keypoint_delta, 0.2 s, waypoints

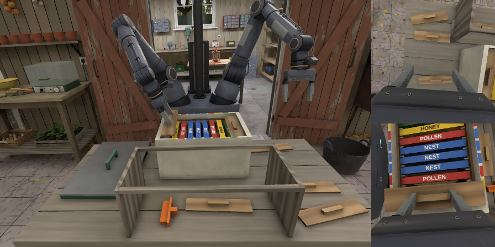R -94 384 882, 41 91 4, -4 6 -100, 79. L 466 298 827, -1 97 -26, -100 0 3, 92. Base. Camera 639, -2 43 90, 100 5 0

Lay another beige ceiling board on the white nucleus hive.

R497533502500504481500496501 L499500500 B501500500
